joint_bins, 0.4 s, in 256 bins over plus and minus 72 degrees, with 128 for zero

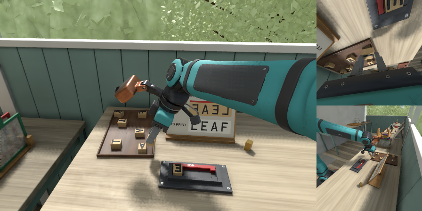R joints -38 -6 111 24 63 -68, 459 418 82, -5 42 -91, -99 -14 0, 33. Camera -29 231 475, 83 28 -48, 32 -95 0

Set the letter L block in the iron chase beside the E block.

140 116 140 130 136 111 0
